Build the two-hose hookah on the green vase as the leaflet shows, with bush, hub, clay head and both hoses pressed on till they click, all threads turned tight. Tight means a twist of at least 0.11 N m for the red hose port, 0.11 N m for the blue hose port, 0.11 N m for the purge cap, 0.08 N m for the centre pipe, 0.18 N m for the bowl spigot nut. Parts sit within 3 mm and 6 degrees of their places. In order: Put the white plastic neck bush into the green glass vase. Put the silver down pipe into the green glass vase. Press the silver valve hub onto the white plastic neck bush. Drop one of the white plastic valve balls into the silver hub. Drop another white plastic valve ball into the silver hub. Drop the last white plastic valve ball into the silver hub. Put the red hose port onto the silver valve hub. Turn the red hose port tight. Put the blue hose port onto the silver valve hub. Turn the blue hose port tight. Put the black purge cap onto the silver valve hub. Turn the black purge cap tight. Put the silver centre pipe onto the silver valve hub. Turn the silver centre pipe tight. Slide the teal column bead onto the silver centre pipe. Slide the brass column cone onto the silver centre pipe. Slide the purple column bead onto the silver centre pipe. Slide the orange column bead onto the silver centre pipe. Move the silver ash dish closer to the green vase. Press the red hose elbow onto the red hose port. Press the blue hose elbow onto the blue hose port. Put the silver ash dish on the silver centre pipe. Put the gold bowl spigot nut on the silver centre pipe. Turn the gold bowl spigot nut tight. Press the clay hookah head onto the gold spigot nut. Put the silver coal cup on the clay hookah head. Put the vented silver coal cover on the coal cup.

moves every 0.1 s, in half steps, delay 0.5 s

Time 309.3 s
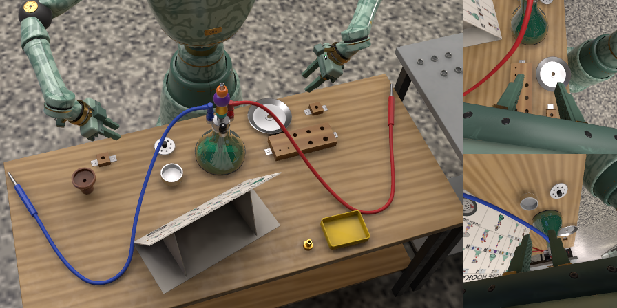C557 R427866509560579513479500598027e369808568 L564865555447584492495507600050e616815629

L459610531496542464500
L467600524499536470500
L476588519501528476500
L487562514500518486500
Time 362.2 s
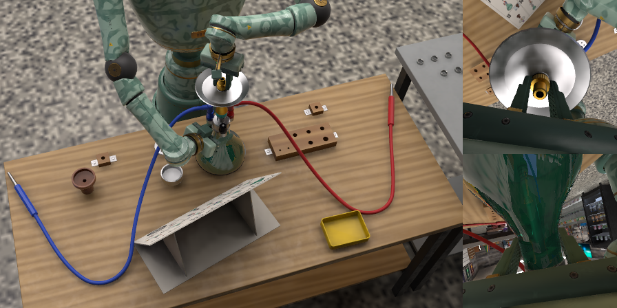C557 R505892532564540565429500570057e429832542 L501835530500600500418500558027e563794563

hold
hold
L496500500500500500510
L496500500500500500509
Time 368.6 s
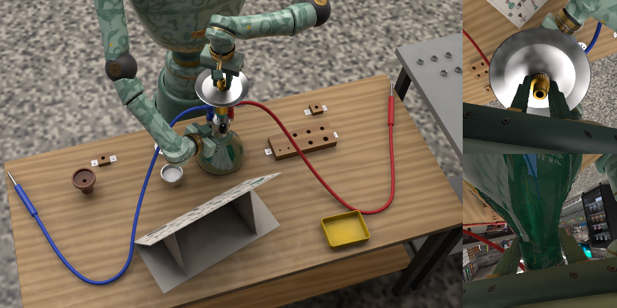C557 R505892532564540565429500570057e429832542 L501835530500600500415500553027e564794563

hold
hold
L498500500500500500510
L498500500500500500509
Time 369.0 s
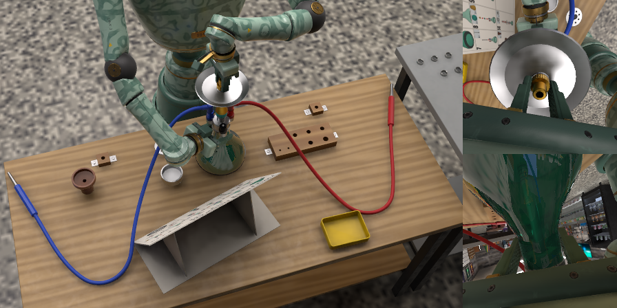C557 R505892532564540565429500570057e429832542 L501835529500600500464500593027e562800564

hold
hold
L498500502500494500500
L498500502500466500500
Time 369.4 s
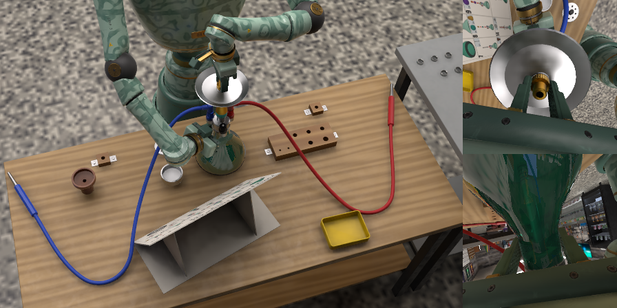C557 R505892532564540565429500570057e429832542 L501835529500600500467501594036e561800564

L500498502500434500500
L502498502498412500500e512474497
L500498502498400500500
L498498502498394500500
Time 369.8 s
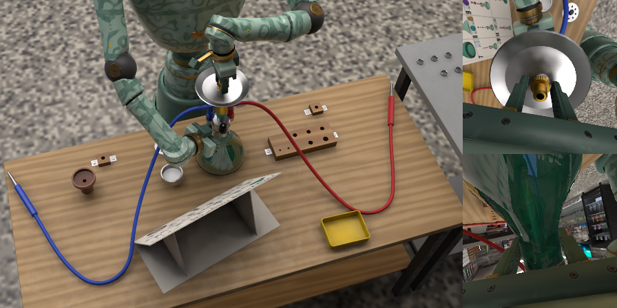C557 R505892532564540565429500570057e429832542 L501835529500600500465500594036e561800564

L500498502498392500500
L502498502498394502500e508470497
L500498502498394502500
L500498502498394500500
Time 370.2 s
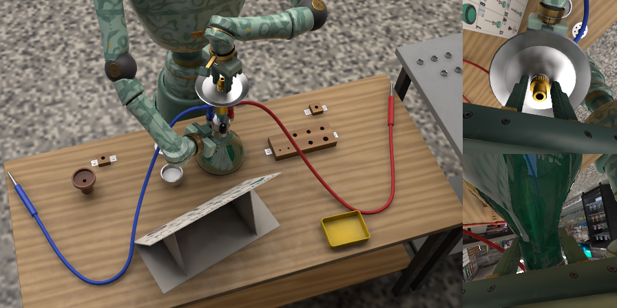C557 R505892532564540565429500570057e429832542 L501835529501600500417501556036e563794563

L500498502500394500500
L500498502500394500500
L500498502498394500500e498470496
L500498502498394500500
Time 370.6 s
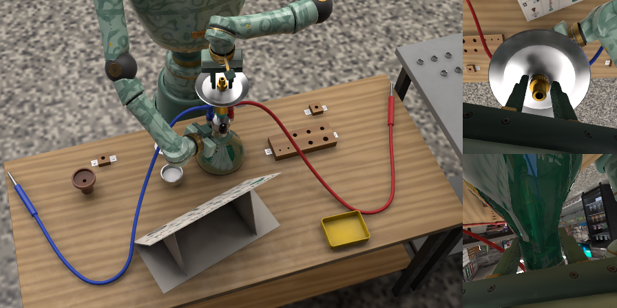C557 R505892532564540565429500570057e429832542 L501835529500600500403500476036e565786562

L500498500498394500500
L500498500498394500500
L498498502498394502500
L498498502500394502500
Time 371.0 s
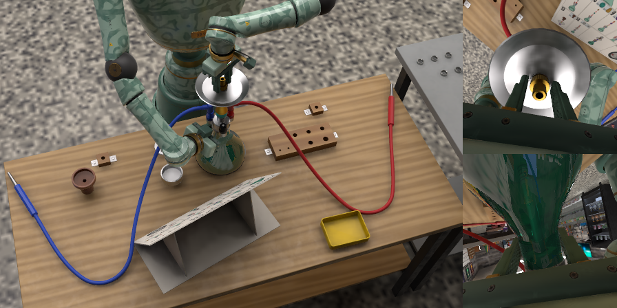C557 R505892532564540565429500570057e429832542 L501835529501600500451500413036e566778561

L500498502500394500500
L500498502498394500500
L500498502498396500500
L500498502500394500500
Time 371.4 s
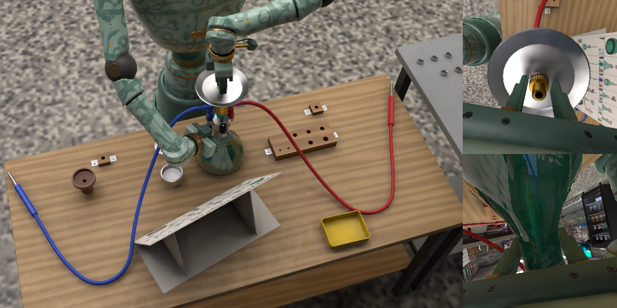C557 R505892532564540565429500570057e429832542 L501835529500600500531500405036e565770561

L500498502500396500500e492472503
L500498500498406500500
L500500502498422500500
L500498502498454500500
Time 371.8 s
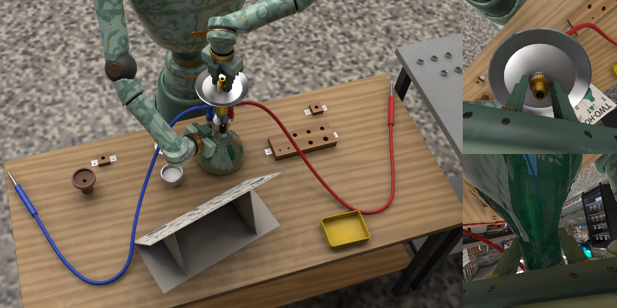C557 R505892532564540565429500570057e429832542 L501835529500600500591500458036e563762561

L500498502500488500494
hold
L500500502500500500494
hold
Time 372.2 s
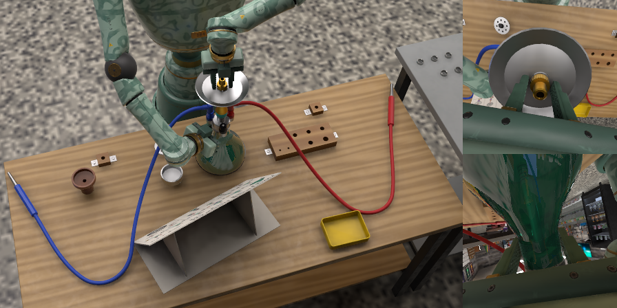C557 R505892532564540565429500570057e429832542 L501835529500600500598500521036e561757562

L500498502500500500494
hold
L500498500500506500494
L498500502500536500500
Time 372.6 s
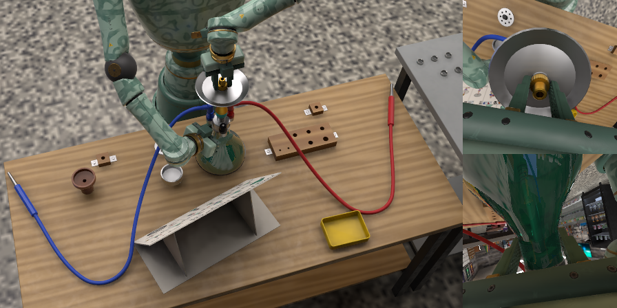C557 R505892532564540565429500570057e429832542 L501835529500600500594500534028e561755562

L498500502500568500500
L500500502502590500500
L500500502502604500500
L500500502502608500500
L500500502502610500500
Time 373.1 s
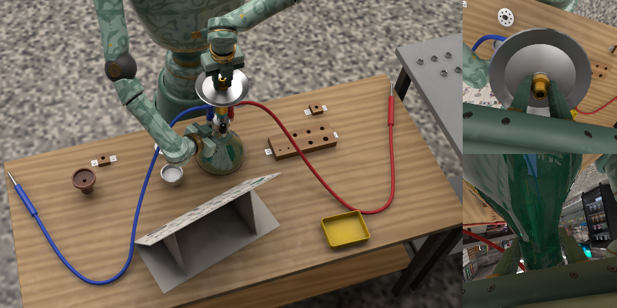C557 R505892532564540565429500570057e429832542 L501835529500600500596500528027e561756562

L500500502502610500500
L500500502502610500500
L500500502502610500500
L500500502502610500500
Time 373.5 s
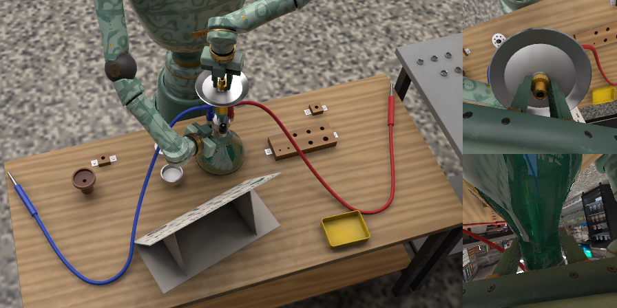C557 R505892532564540565429500570057e429832542 L501835529500600500591500458027e564764561

L500500502502610500500
L500500502502608500500
L500500502502610500500
L500500500502610498500e496542502
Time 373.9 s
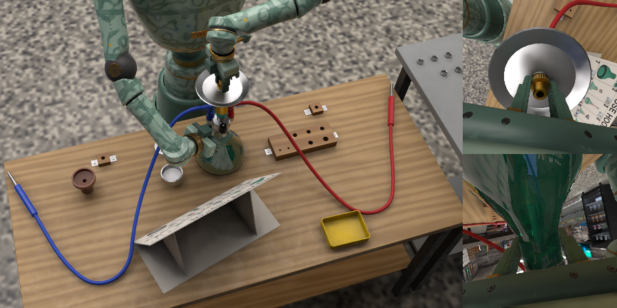C557 R505892532564540565429500570057e429832542 L501835529500600500528500404027e566772561

L500500500502610498500
L500500500502610500500
L500500500502610500500
L498500500502610500500
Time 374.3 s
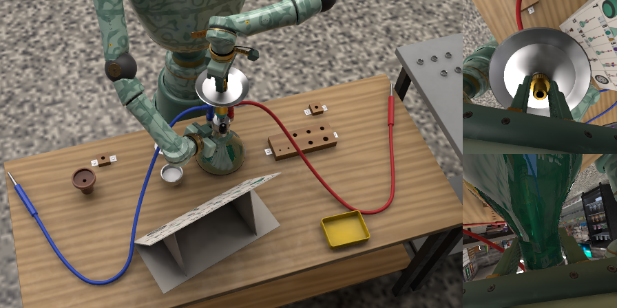C557 R505892532564540565429500570057e429832542 L501835529500600500447500415027e566780562

L498500500500612500500e488540503
L498500500500610500500
L498500500500610500500
L498500500500608500500e485538506
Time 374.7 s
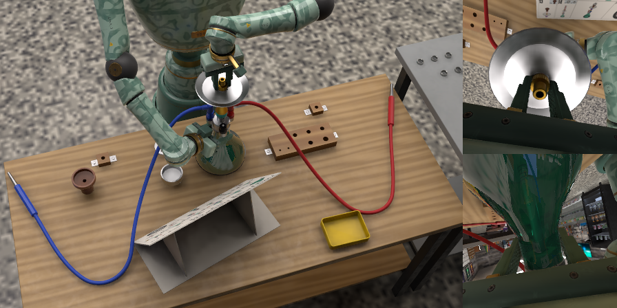C557 R505892532564540565429500570057e429832542 L501835529500600500401500484027e565788562

L498500500502598500500
L498500500500584498500
L498500502500552498500
L500500502500518500494
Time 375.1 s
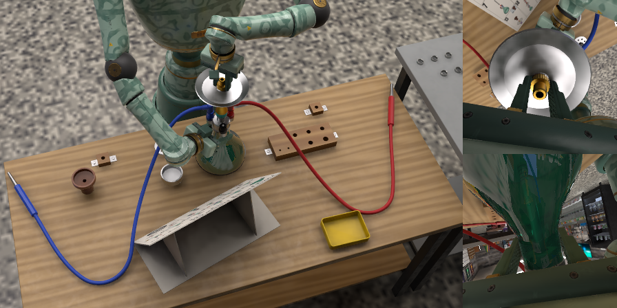C557 R505892532564540565429500570057e429832542 L501835529500600500423500563027e563796563

L500500502500502500494
hold
hold
hold
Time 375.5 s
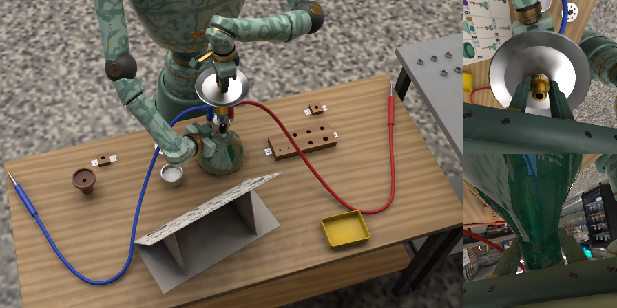C557 R505892532564540565429500570057e429832542 L501835529500600500478500598030e561801564

hold
R500498500500502500533 L500500500500500500510
L500500500500500500507
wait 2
R498498498498498500500 L498494502
R493492493496494502500 L500486502
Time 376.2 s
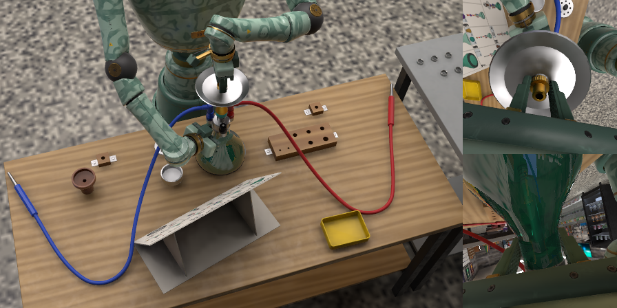C557 R505892532564540565429500570057e429832542 L501835529500600500482500598029e561801564

R486486483494490505500 L500482502
R481480476493486507500 L500480500
R477474470491484509500 L500480500
R475474471491484509500 L500480500
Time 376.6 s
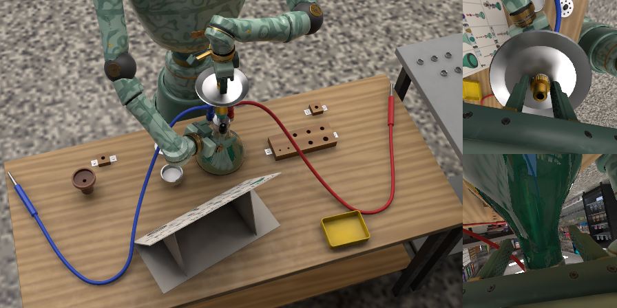C557 R505892532564540565429500570090e428832542 L501835529500600500482500598036e561801564

R479476474491486507500 L500480502
R486482481492488505500 L500480502
R488486483496492502500 L500478502500496500500
R488486483498498502500 L502474502500492500500
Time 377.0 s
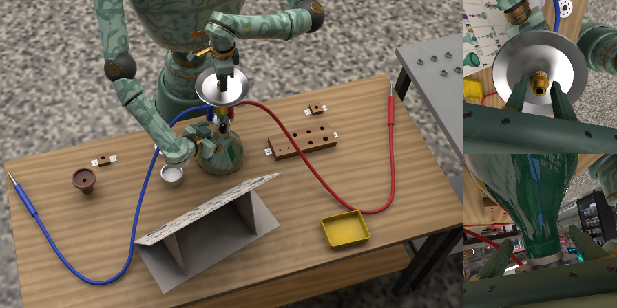C557 R502889528557546568423500564090e429828538 L501832529500600500482500598036e561797563

R479480470494502505500 L523470508500476500500e525472503
R464472450491504507500 L554468520500454500500e556464518
R448468431487506509512 L584476533498438500500e584462537
R437472416483506512500 L605490541500430500500e601470558
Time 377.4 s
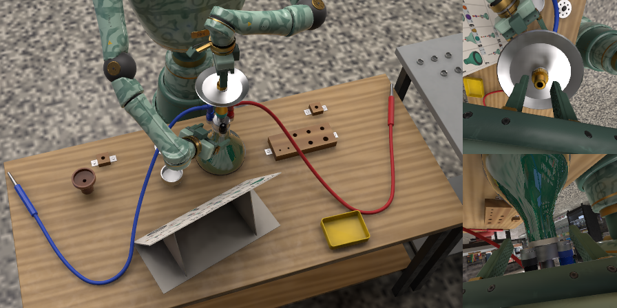C557 R498884522548553570417500556090e431823534 L501827530500600500481500598036e562793562

R426480407479508514500 L616502546502430500500e602480573
R421492406480510516500 L618508546500432500500e596490584
R412502411480510518500 L618512546500434500500
R405510422478510518500 L618514546502436500500
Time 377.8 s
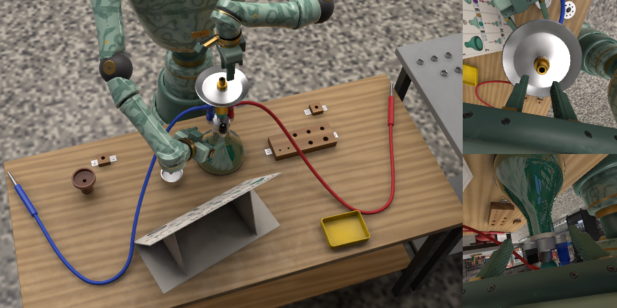C557 R491880513547558566418500558090e425819530 L509821532500600499457501590036e574786566

R395516441476510521500 L615514544502438500500
R390522468476510521500 L609514543502440500500
R387524492478508520500 L603514541502442498500
R383524513480508520500e366496530 L595512538500448498500
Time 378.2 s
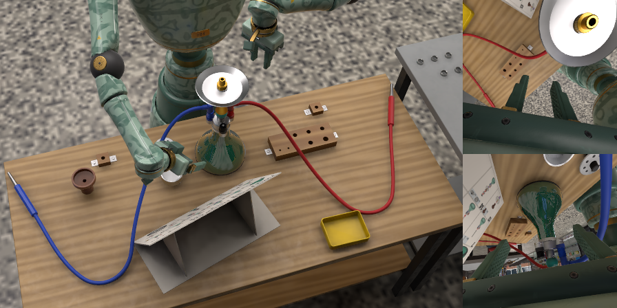C557 R475877492543572554422500563102e425810525 L534822542500600499417501556036e595783585

R382524527480510518500 L580510532500456500500
R383524535482510518500 L557506522500470500500
R385522535482508518500 L532504513502484498500
R385522535484508520500 L513502505502492498500
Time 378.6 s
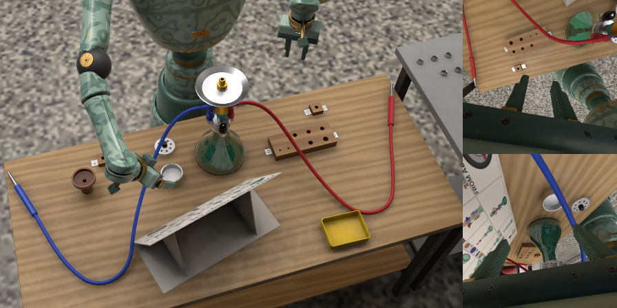C557 R452881482535586537427500569102e404810526 L559825551500600500401500512036e607782608

R385526534484508520500
R393532534484508520500
R414540527486508520500
R449552514488508517500
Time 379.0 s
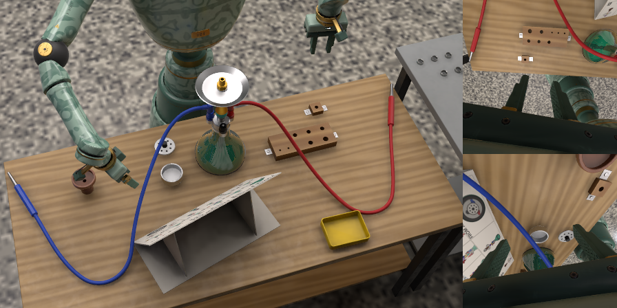C557 R425886487523595521433500574102e377807536 L574827557500600500401500484036e611781620

R478556502489506513500
R492544501493504509500
R498528500496502504500
R500512500498500502500
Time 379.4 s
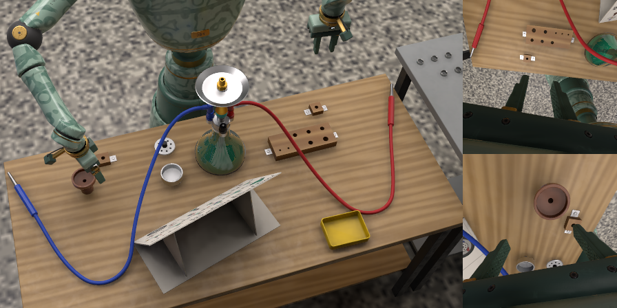C557 R401893494509599507438500578102e364803546 L575827557500600500402500481036e611781620

hold
hold
hold
hold
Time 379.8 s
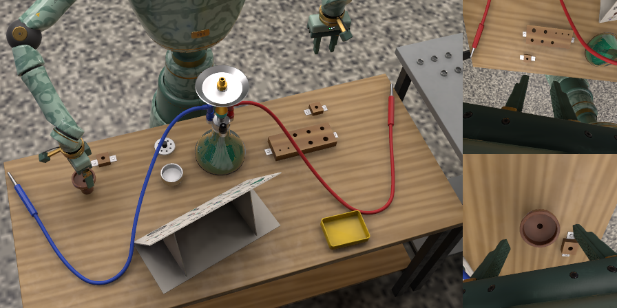C557 R396904495501600501441500581102e366807547 L575827557500600500402500481036e611781620

R502498500
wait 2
R500512502
R500526502
R500534502
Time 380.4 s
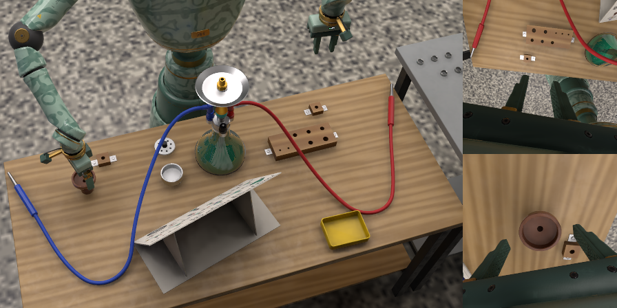C557 R396905495500600500441500581102e366808547 L575827557500600500402500481036e611781620

R500534500500500502500
R500524500
R500512502
R498504502
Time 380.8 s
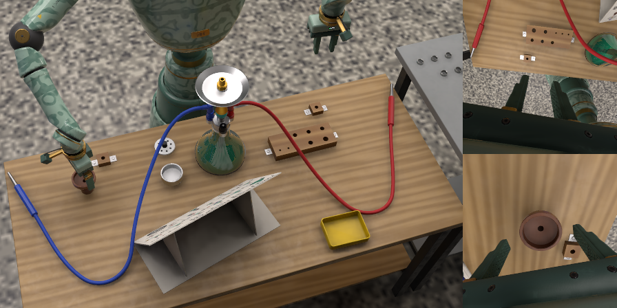C557 R397907495501600500441500581102e368809546 L575827557500600500402500481036e611781620

R500500500498500500460
R500500500498500500460
R500500500500500500460
R500500500500500500490
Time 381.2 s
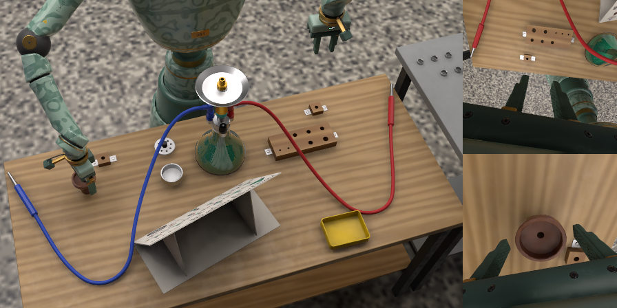C557 R397913495500600501441499581102e371813546 L575827557500600500402500481036e611781620

R500498500500500500490
R500486500500500500490
R500468500500498500500
R506440501500494500500
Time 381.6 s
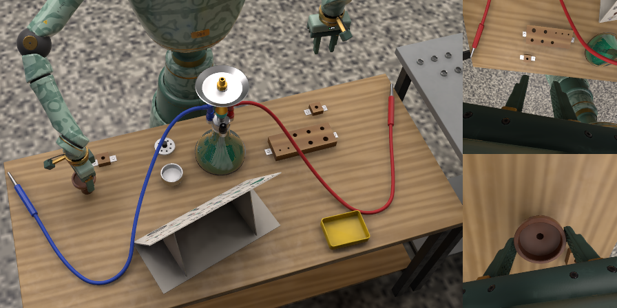C557 R397913495500600500441500581073e371813546 L575827557500600500402500481036e611781620

R517414506500488500500
R531398509502486500500
R548392513502484500500
R564394517500482500500
